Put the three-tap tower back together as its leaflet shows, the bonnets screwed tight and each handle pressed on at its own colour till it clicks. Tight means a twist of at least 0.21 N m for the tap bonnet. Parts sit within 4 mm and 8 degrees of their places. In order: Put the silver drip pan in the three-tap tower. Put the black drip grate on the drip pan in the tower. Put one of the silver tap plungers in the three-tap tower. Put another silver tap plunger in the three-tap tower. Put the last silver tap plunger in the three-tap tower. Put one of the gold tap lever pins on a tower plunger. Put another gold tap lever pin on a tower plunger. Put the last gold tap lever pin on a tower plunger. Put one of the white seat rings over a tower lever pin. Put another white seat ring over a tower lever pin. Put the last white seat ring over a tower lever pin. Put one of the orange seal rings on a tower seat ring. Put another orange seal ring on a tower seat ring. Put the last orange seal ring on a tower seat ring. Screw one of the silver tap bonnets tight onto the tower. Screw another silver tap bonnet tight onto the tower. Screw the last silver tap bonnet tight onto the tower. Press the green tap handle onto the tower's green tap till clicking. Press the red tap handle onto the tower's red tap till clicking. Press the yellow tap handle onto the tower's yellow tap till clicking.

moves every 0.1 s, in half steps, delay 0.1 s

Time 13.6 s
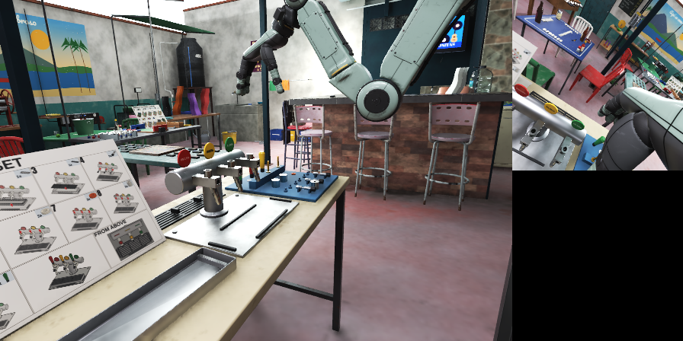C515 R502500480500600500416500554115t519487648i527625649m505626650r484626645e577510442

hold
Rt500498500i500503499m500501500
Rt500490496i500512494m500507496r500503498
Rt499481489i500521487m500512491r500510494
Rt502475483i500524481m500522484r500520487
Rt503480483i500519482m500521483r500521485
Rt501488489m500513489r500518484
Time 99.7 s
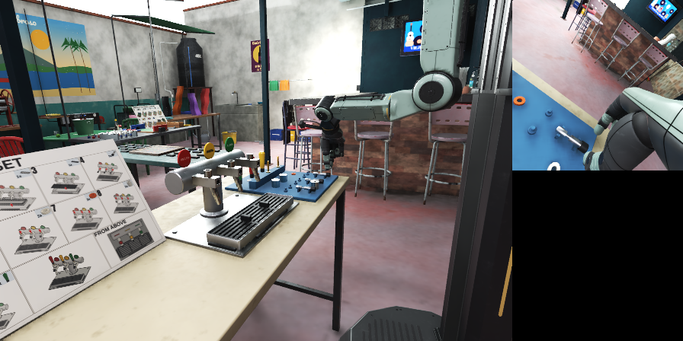C515 R572577546500600500547500588019t520530648i520582650m508552590r487548580e621506457

hold
R500500500
R500500500
R500502500
R500508500
R498516500
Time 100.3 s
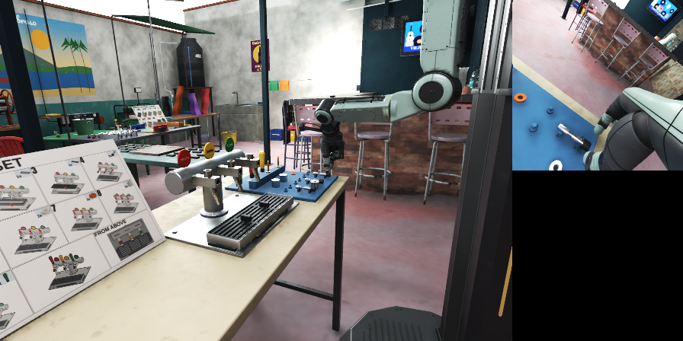C515 R572578546500600500547500588019t520530648i520582650m508552590r487548580e621506457

R498520500
R498522502500500502500
R498522502
R500520500
hold
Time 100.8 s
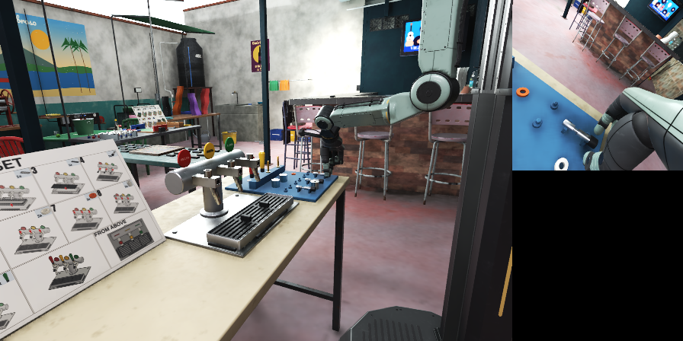C515 R571584546500600500547501588019t520530648i520582650m508552590r487548580e620506458

R500502500
hold
R500500500
Rt500501500i500499500
Rt500504500i500496500
Ri500496500
Rt500504500i500496500
Rt499503500i500496500
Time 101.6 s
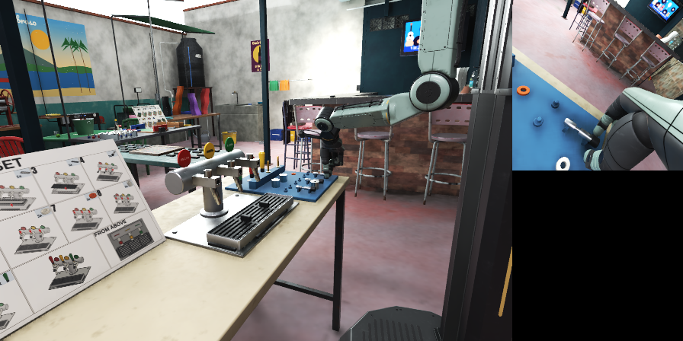C515 R571585546500600500547500588013t520533648i521579650m508552590r487548580e620506458

Rt499503500i500496500
Rt500503500i501495500
Rt500503500i500495500
Rt500503500i500501500
Rt500503501i500501500
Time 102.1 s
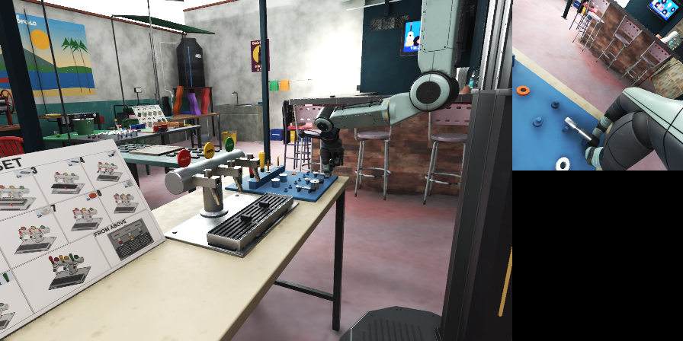C515 R571585546500600500547500588006t519538648i521574651m508552590r487548580e620506458

Rt500503500
Rt500504500
Rt500505500
Rt500501500i500497500
Rt501505498i501491498m500500498r500501498
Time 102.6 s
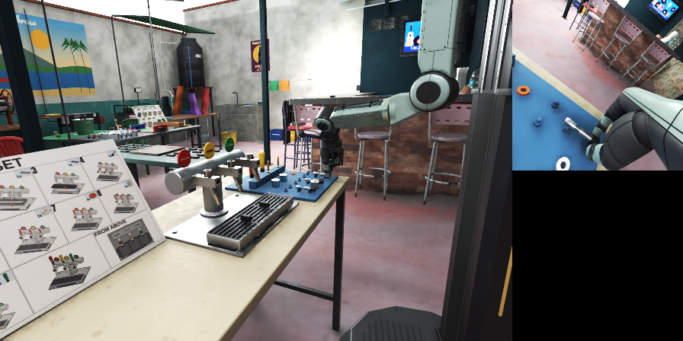C515 R571585546500600500547500588003t519542649i521576651m508552590r487548580e620506458

Rt501511496i502485495m500499496r500500496
Rt502516494i503483494
Rm500500496r500500496
R500498500i503484495m500500496r500500497
R500488500m500500496r500500497
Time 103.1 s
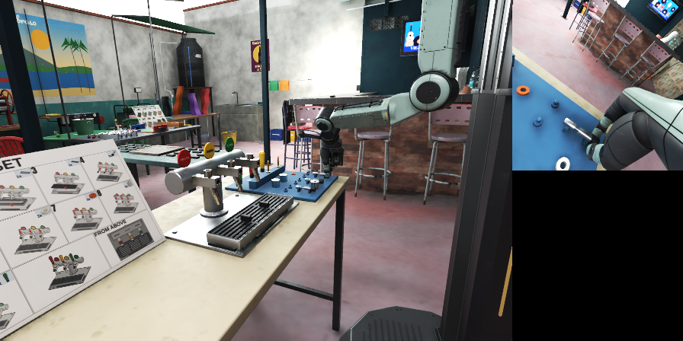C515 R571585546500600500547500588001t520543648i522573650m508552585r487548575e620506458

R500478498m500500496r500501497
R498474500
R498472500m500500496r500501497
R500472500
R500476500m500501497r500501497
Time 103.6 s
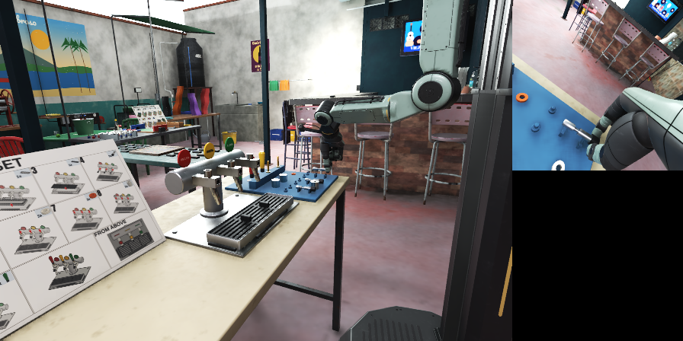C515 R571579546499600500547500588001t519543648i522573650m508552579r487550570e620506457

R502486500
hold
Rm500501499r500502499
hold
R496500496
R486496477498500502500
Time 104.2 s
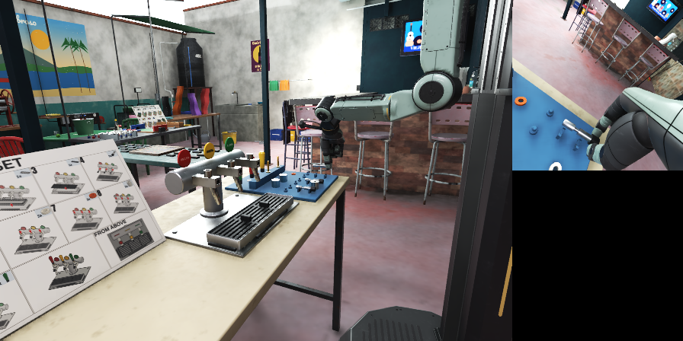C515 R571576546500600500547500588002t519543648i522573650m508554576r487552567e621506457

R474492456496500502500
R462488437494502503500
R452486424492500505500
R446486419490500505500
R445486415488500505500
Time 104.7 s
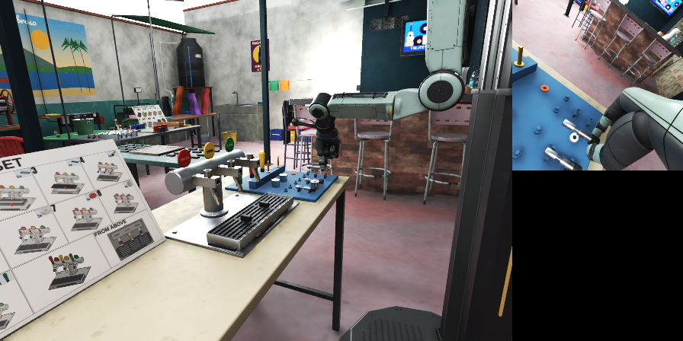C515 R562573531497600496547505588002t519543648i522573650m508554576r487552567e624506456

R445486413487500507500t503515495
R445486413487500507500
R445484415488500505500
R443486413488500505500
R443486413486500505500
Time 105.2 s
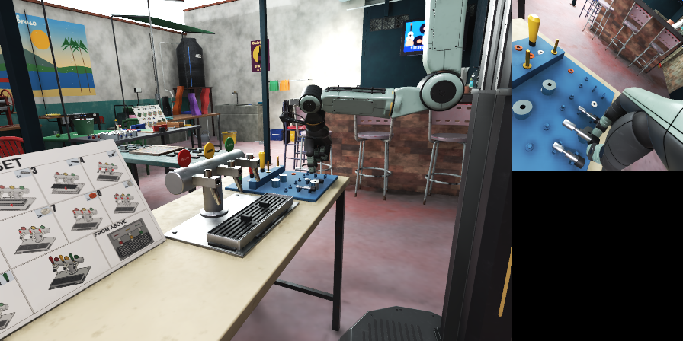C515 R547569507492599488547515587002t520543648i522573650m508554576r487552567e623506459

R443484413486500505500
R443484413487500507500
R445486413486500505500
R445486413488500505500
R443486413488500505500
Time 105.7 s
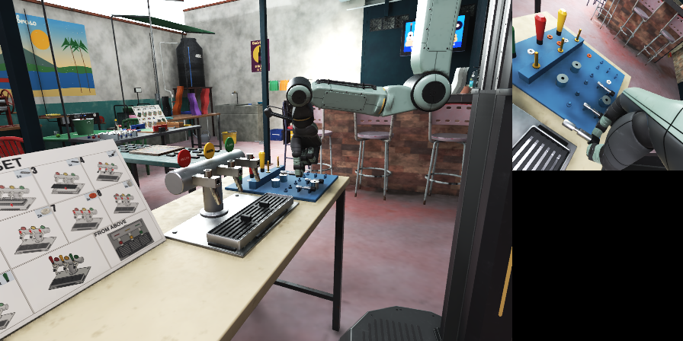C515 R532565483487597478547525585002t520543648i522573650m508554576r487552567e615506461

R443484413486500505500
R443484413486500505500
R445484415489500507500
R445484413489500507500
R445486413488500505500t504515495
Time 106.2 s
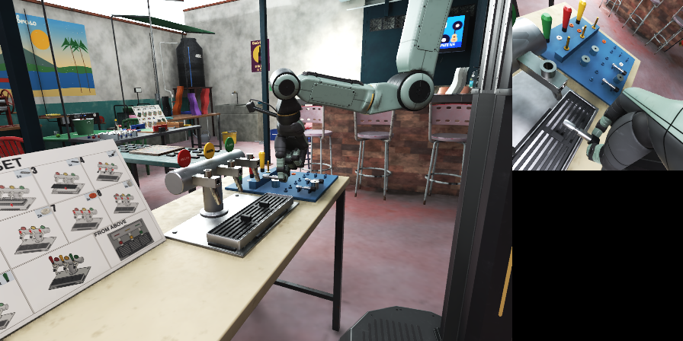C515 R518562461482594471545534582002t520543648i522573650m508554576r487552567e603505460

R443486413488500505500
R443484413488500505500
R443484415488500505500
R444484419489500507500
R447486427491500507500
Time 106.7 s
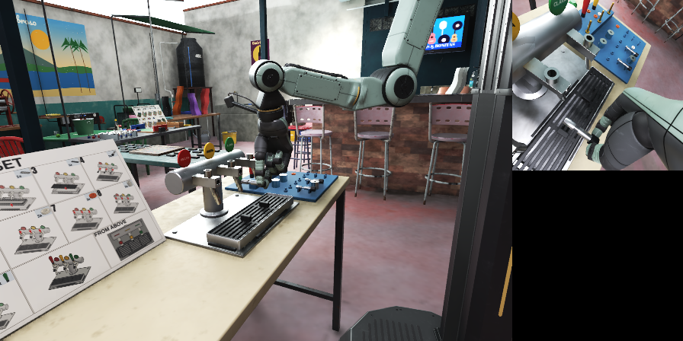C515 R501558434477590462544545578002t521543648i522573650m508554576r487552567e588502454

R454488446492500505500
R460492466492500503500
R469494487
R478496502
hold
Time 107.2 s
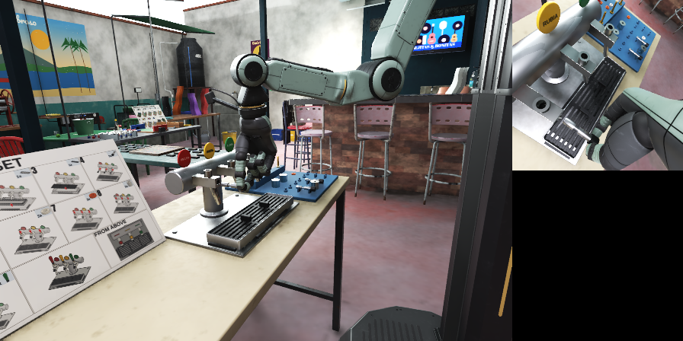C515 R490555424475587457543550576002t521543648i522573650m508554576r487552567e578498449

hold
R500500500
hold
hold
R498496502500496502500
R498492502502492504500
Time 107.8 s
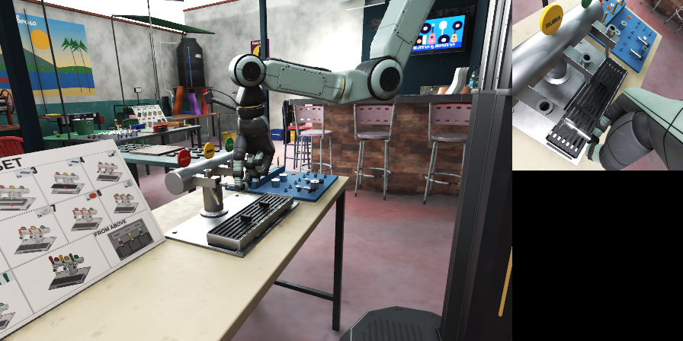C515 R490555424475587457542550576002t521543648i522573650m508554576r487552567e577497449

R496494502
R496498502
R494500505
R494500505
R496500502
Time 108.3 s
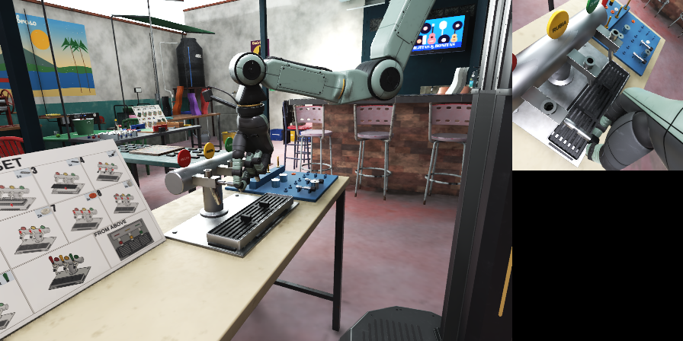C515 R489554425475587457539550577002t521543648i522573650m508554576r487552567e577497449

R496498502
R496498502
R494500505
R494500505
R492500505
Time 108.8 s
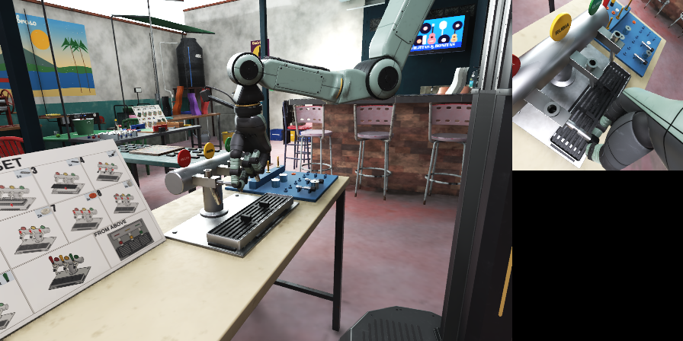C515 R487554426475587457539550577002t521543648i522573650m508554576r487552567e576497449

R492500505
R492500505
R490500505
R490498505
R490498505
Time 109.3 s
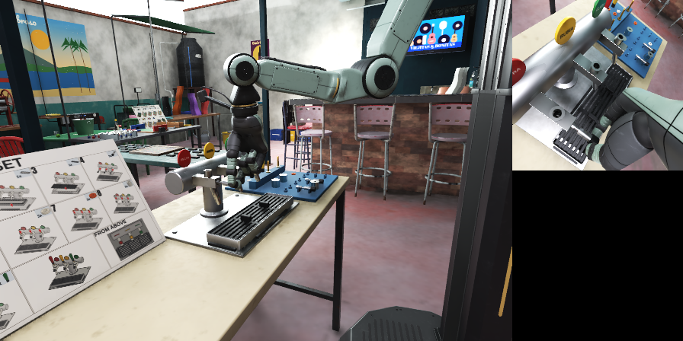C515 R485555427475587457539550577002t521543648i522573650m508554576r487552567e574496449

R490500505
R489500507
R491498507
R491500507t502515495i502483494
R490500505
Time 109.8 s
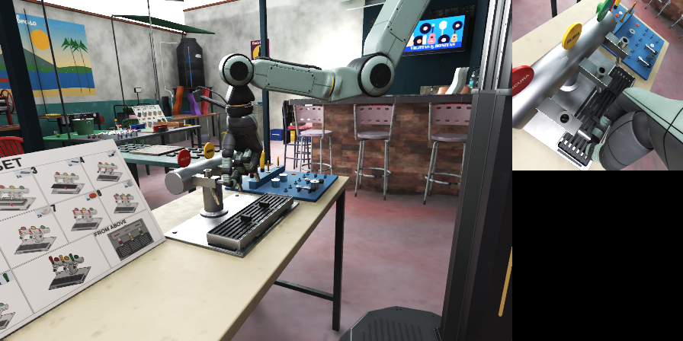C515 R482554428475587457539550577002t521543648i522573650m508554576r487552567e571495449

R490498505
R490498505
R490500505
R490500505
R491500507
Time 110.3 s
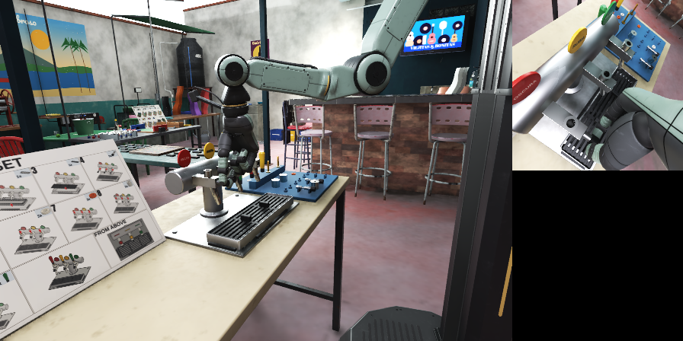C515 R479554430475587457539550577002t521543648i522573650m508554576r487552567e569494449

R491498507
R490498505
R490500505
R488500505
R492498505
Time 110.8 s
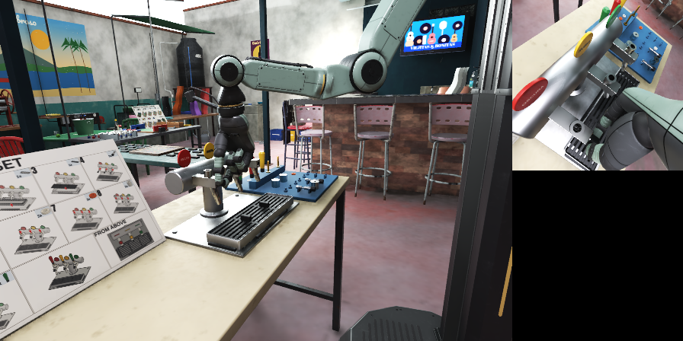C515 R477554431475587457539550577002t521543648i522573650m508554576r487552567e567493450

hold
hold
R500500500
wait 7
Rt502513496i502485495
Rt501506498i501493498
R500500500t500499500i501500500
Ri500501500
hold
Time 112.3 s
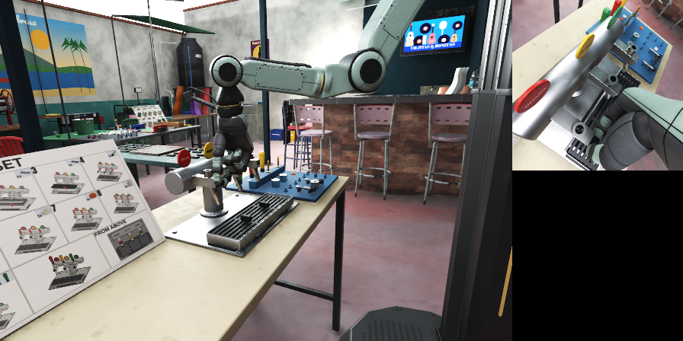C515 R476554432475587457539550577003t520542648i522574650m508554576r487552567e566492450

Rt500499500i499500500
Rt500498500i500501500
Rt500493500i499505500m500500502r500499502
Rt500491500i499508499m500501505r500498506
Ri499507499m500499508r500499506
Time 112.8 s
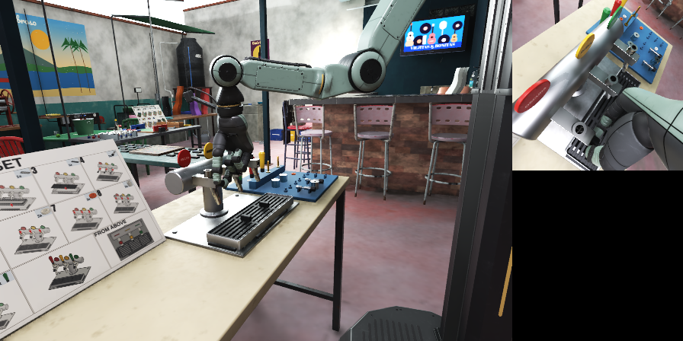C515 R476554432475587457539550577008t520538648i521577650m508554576r487552568e566492450

Ri500502500m500496507r500499507
Rm500499507r500499506
Ri500498500m500499504r500498505
Rm500500503
Rm500501502
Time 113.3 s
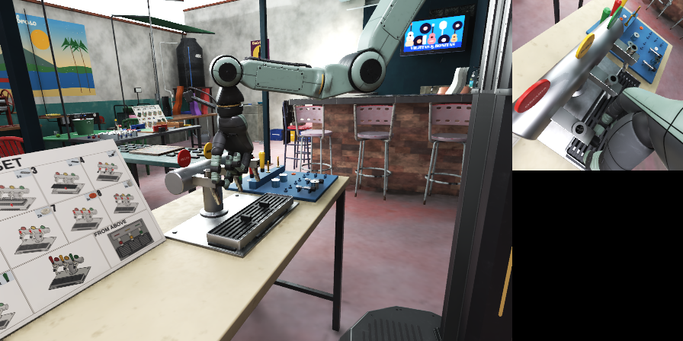C515 R476554432475587457539550577017t520531648i520583650m508552587r487549578e566492450

Rr500500501
hold
Rt500499500i500501500
R506498497
R512496495
R523494494
R534490495
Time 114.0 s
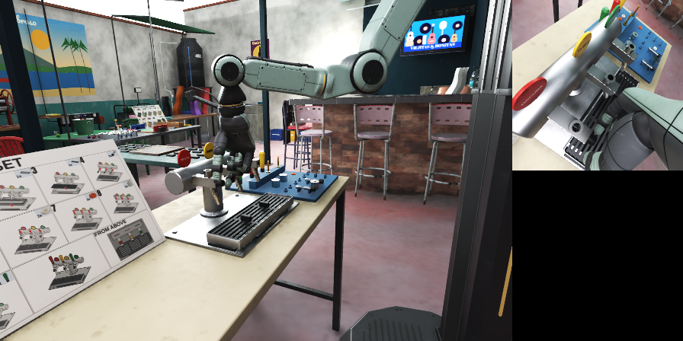C515 R478554431475587457539550577018t520530648i520583650m508553589r487549580e567493450

R545492508504500498500
R553498525508500495500
R559508544510500495500
R560514562512500495500
R563518572514500495500
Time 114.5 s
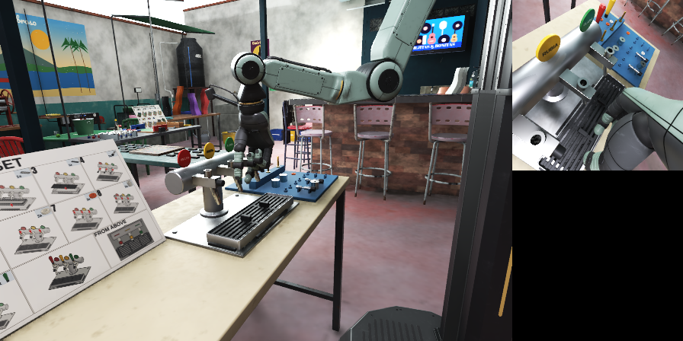C515 R492554438477590462540544580019t520530648i520583650m508553589r487549580e578498452

R566518574516502494500
R566518574516502494500
R564518574516502494500
R564520574515502492500
R566520574515502492500
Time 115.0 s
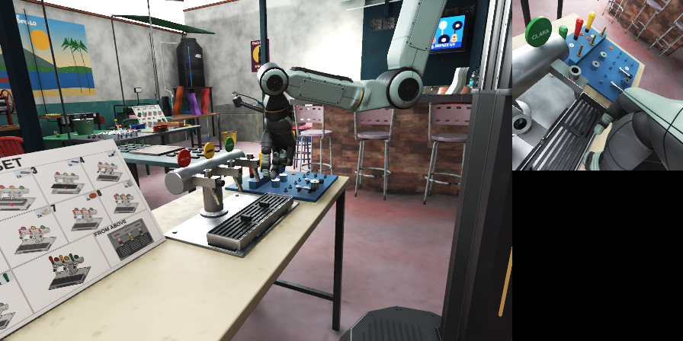C515 R510559459481595475543531585019t520530648i520583650m508553589r487549580e594504458

R566520574516502494500
R564520574518502494500
R564518574518502494500
R564518574516500494500
R564520574516500494500
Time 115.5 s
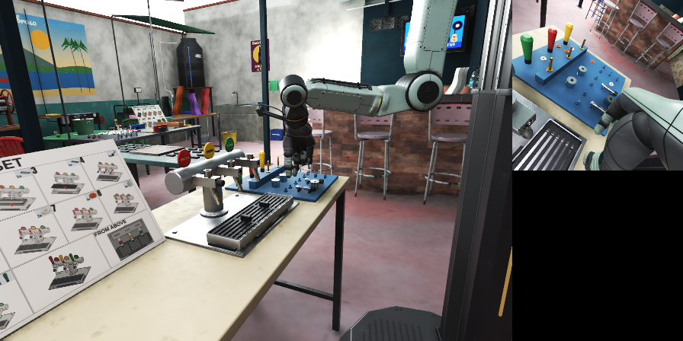C515 R528564480486598489546516588019t520530648i520583650m508553589r487549580e610506461

R564520574516502494500
R559522571516502494500
R552526563516502494500
R541530546512502497500
R527534531508502497500
